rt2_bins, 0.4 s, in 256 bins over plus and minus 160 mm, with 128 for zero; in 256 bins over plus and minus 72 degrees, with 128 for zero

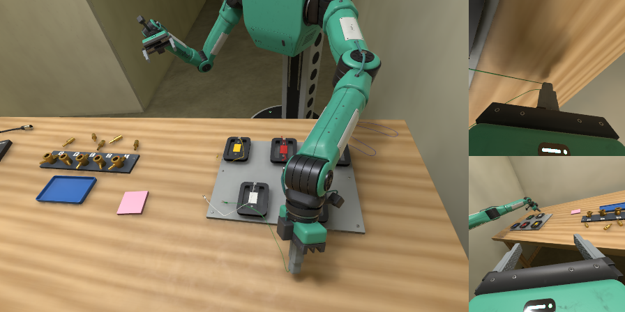R 574 -232 184, 40 91 -15, 90 -42 -15, 110. L 848 648 37, 50 27 -82, 35 80 48, 0. Camera 1004 725 586, -40 -55 -74, -71 70 -13

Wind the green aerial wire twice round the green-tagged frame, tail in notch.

0 128 129 128 128 128 128 0 99 154 128 114 131 153 255
